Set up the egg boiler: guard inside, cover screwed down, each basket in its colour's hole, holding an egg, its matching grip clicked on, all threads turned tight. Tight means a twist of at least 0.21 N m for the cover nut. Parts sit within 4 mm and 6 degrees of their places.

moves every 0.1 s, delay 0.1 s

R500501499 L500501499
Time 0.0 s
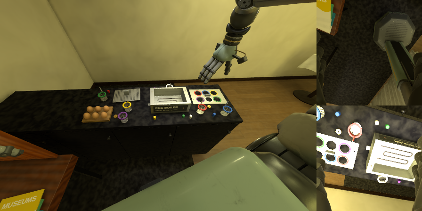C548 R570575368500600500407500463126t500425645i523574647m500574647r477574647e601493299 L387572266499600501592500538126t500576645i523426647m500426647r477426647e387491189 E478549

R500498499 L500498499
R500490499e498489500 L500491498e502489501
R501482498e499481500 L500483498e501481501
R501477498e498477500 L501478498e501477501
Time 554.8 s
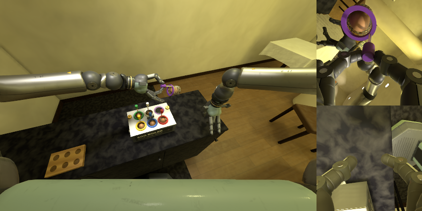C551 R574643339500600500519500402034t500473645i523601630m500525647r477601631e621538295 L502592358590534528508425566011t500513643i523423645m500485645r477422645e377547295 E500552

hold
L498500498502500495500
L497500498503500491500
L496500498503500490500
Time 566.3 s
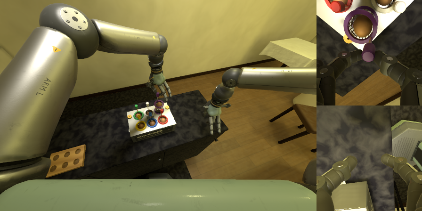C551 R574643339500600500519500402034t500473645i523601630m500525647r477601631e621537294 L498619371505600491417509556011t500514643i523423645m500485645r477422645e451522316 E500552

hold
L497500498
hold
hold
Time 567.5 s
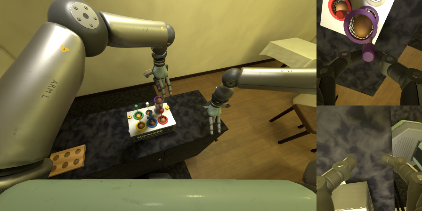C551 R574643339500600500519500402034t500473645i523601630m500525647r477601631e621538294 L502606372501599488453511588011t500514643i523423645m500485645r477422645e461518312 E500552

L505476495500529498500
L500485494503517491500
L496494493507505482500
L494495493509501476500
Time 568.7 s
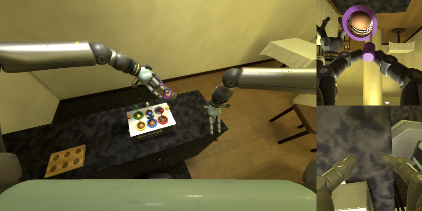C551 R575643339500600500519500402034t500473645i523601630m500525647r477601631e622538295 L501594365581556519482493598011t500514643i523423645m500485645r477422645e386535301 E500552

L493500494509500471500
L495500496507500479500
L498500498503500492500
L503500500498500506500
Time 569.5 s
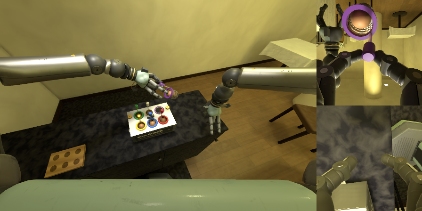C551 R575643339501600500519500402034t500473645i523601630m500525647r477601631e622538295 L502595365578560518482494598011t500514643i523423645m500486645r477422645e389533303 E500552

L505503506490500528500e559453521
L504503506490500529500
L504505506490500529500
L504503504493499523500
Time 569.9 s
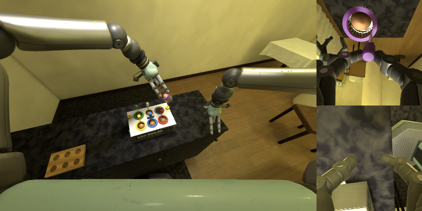C551 R574643339501600500519500402034t500473645i523601630m500525647r477601631e622538294 L503597368546589505483503599011t500514643i523423645m500486645r477422645e416516310 E500552

L502501501497499511500
hold
hold
hold
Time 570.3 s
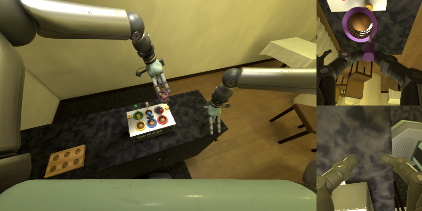C551 R574643339500600500519500402034t500473645i523601630m500525647r477601631e621538295 L503597369537593503482504598011t500514643i523423645m500486645r477422645e423513311 E500552

hold
hold
L503500499
hold
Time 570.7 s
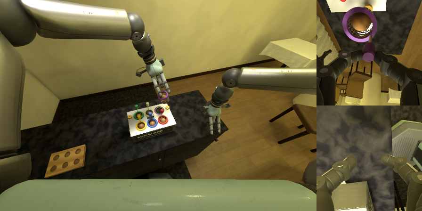C551 R574643339500600500519500402034t500473645i523601630m500525647r477601631e621538294 L504597369537593503482504598011t500514643i523423645m500486645r477422645e424513311 E500552

hold
L498501498
hold
hold
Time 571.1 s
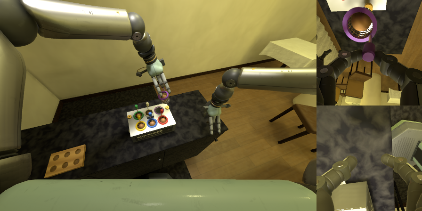C551 R574643339500600500519500402034t500473645i523601630m500525647r477601631e621538294 L504597369537593503482504598011t500514643i523423645m500486645r477422645e424513311 E500552

hold
hold
L499502500498499507500
L500504501497497513500
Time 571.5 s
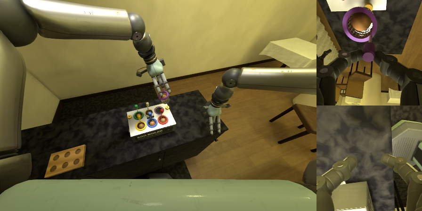C551 R575643339500600500519500402034t500473645i523601630m500525647r477601631e622538294 L504598369533594502481505598011t500514643i523423645m500486645r477422645e428512312 E500552

L502504502496498515500
L501503502495499514500
L500502501496500513500
L499502500497500511500
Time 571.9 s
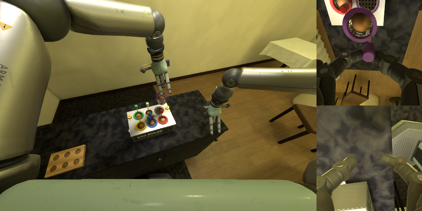C551 R574643339500600500519500402034t500473645i523601630m500525647r477601631e621538294 L504599370513599496478507597011t500514643i523423645m500486645r477422645e447511311 E500552

L498502500497500508500
L498501500498499506500
L498503499499497505500
L498506499499494504500
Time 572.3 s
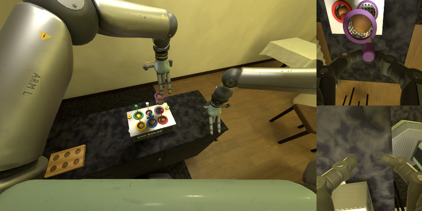C551 R574643339500600500519500402034t500473645i523601630m500525647r477601631e621538295 L504600371502600492476508597011t500514643i523423645m500486645r477422645e459512310 E500552

L495514500499485502500
L492522500500476501500
L490526501500472500500
L490526499500471500500
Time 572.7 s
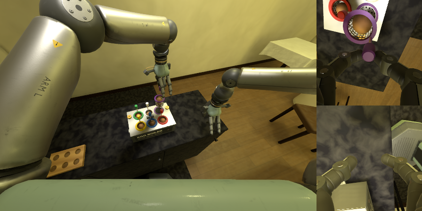C551 R574643339500600500519500402034t500473645i523601630m500525647r477601631e621538295 L501609372503600492446508584011t500514643i523423645m500486645r477422645e456519314 E500552

L490525498500471500500
L491523497500473500500
L494518497500481500500
L497510497501491500500
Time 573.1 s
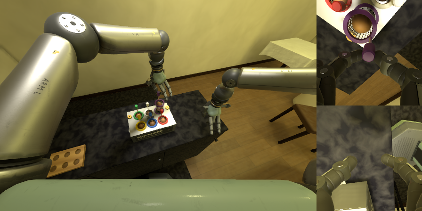C551 R574643339500600500519500402034t500473645i523601630m500525647r477601631e621538294 L499618371506600493419509558011t500514643i523423645m500486645r477422645e449527318 E500552

L498504497501497500500
hold
hold
hold
hold
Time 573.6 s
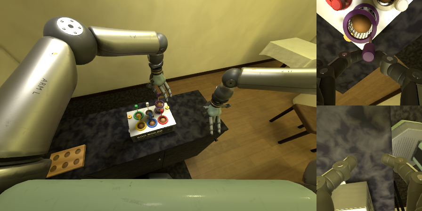C551 R574643339500600500519500402034t500473645i523601630m500525647r477601631e621538294 L498619371506600494417508556011t500514643i523423645m500486645r477422645e447527318 E500552

L498500499
L497500498
hold
hold
hold
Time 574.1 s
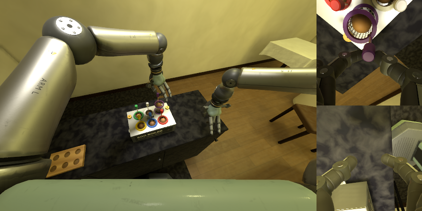C551 R574643339500600500519500402034t500473645i523601630m500525647r477601631e621538294 L498619371506600494417508556011t500514643i523423645m500486645r477422645e447527318 E500552

L498501498499500501500
L498503498
L499503498499500501500
hold
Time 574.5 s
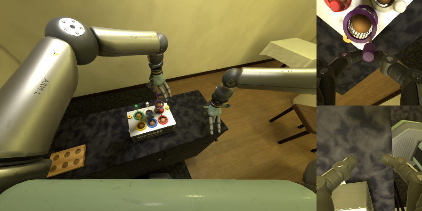C551 R574643339500600500519500402034t500473645i523601630m500525647r477601631e621538294 L498620371505600493417508556011t500514643i523423645m500486645r477422645e448528318 E500552

hold
L498500498
hold
hold
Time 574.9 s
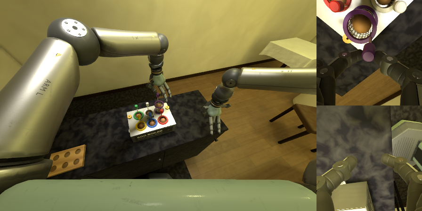C551 R574643339500600500519500402034t500473645i523601630m500525647r477601631e621538294 L498620371504600493417508556011t500514643i523423645m500486645r477422645e449528318 E500552

L499504498
L499507498
L498508498
L498507498
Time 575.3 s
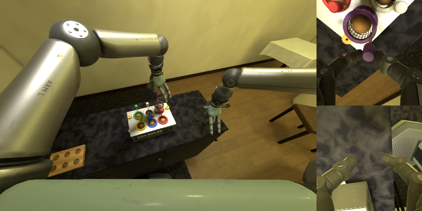C551 R574643339500600500519500402034t500473645i523601630m500525647r477601631e621538294 L498622371504600493417508556011t500514643i523423645m500486645r477422645e449529319 E500552

hold
hold
L499500499
hold
hold
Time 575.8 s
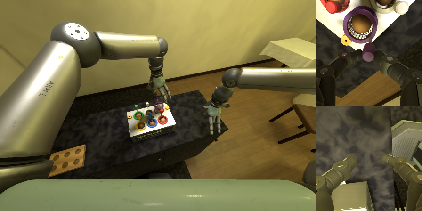C551 R574643339500600500519500402034t500473645i523601630m500525647r477601631e621538294 L498623371504600493417508556011t500514643i523423645m500486645r477422645e449530319 E500552

L499507498
L499514498
L499517498e504507501
L499517499
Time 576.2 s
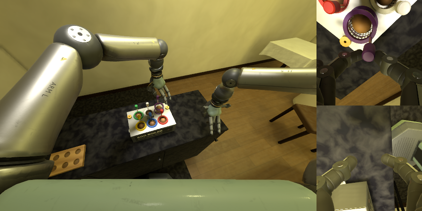C551 R574643339500600500519500402034t500473645i523601630m500525647r477601631e621538294 L498627371504600493417507556011t500514643i523423645m500486645r477422645e449532319 E500552

L499515499
L499513498
L498510498
L498508498
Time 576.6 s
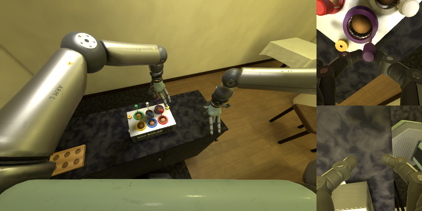C551 R574643339500600500519500402034t500473645i523601630m500525647r477601631e621538294 L498634371504600493417508556011t500514643i523423645m500486645r477422645e450536320 E500552

L499505499
L499503499
L499502499
hold
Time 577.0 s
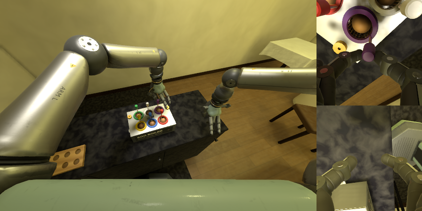C551 R574643339500600500519500402034t500473645i523601630m500525647r477601631e621538294 L498636371504600493417507556011t500514643i523423645m500486645r477422645e450537320 E500552

L499501499
L499501499
L499501498
hold
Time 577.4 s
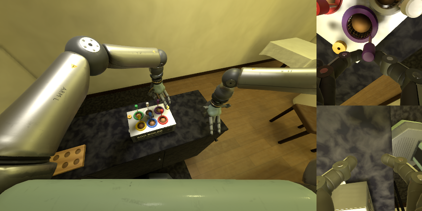C551 R574643339500600500519500402034t500473645i523601630m500525647r477601631e621538294 L498636371504600493417507556011t500514643i523423645m500486645r477422645e450537320 E500552

hold
Lt500477489m500538476
Lt500492497m500515494
Lt500501500m500500501
Lm500499500
hold
L499502499t500500499m500500499
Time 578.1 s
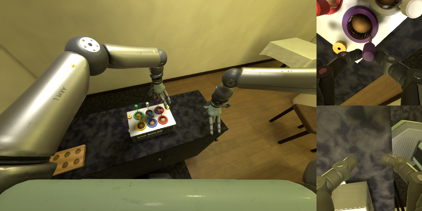C551 R574643339500600500519500402034t500473645i523601630m500525647r477601631e621538295 L498636371504600493417508556016t500516644i523423645m500483646r477422645e450537320 E500552

Lt500503500i500497499m500498500r500497499
Lt500509501i500490495m500493500r500490495
Lt500510501i500486493m500492500r500486492
Li500486492m500494500r500483489
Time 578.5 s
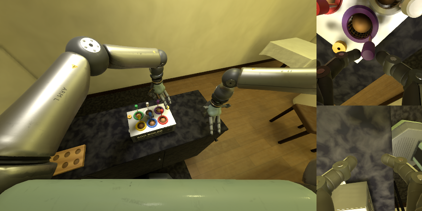C551 R574643339500600500519500402034t500473645i523601630m500525647r477601631e621538294 L498636371504600493417508556027t500522644i523414641m500478646r477414641e451537320 E500552

Lt500504501i500488492m500497501
Li500489492r500490492
Li500492493
Li500495496
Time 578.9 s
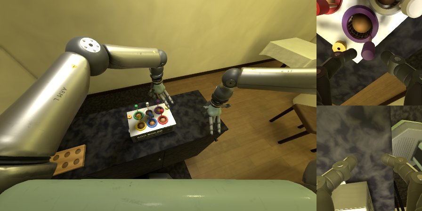C551 R574643339500600500519500402034t500473645i523601630m500525647r477601631e621538294 L498636371504600493417508556034t500526645i523400631m500475647r477400631e451537320 E500552

Lr500498498
Li500498499
Lr500499499
hold
Li500499499
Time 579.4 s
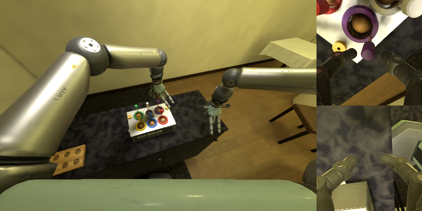C551 R574643339500600500519500402034t500473645i523601630m500525647r477601631e621538294 L498636371504600493417508556034t500526645i523399630m500475647r477398629e451537320 E500552

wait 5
L498499498
L498490498
L496480499501500500500
L487471499502500501500
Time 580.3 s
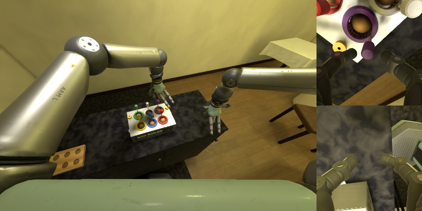C551 R574643339500600500519500402034t500473645i523601630m500525647r477601631e621538294 L498633371504600493417507556034t500526645i523399630m500475647r477398629e449534320 E500552

L478466500502500501500
L473467501503500501500
L472471501503500502500
L477478501502500502500
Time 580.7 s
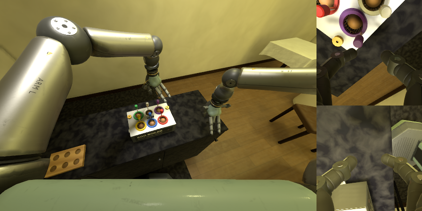C551 R574643339500600500519500402034t500473645i523601630m500525647r477601631e621538294 L489619372502600497417503556034t500526645i523399630m500475647r477398629e440524318 E500552

L484484501502500502500
L492494499
hold
L499501498
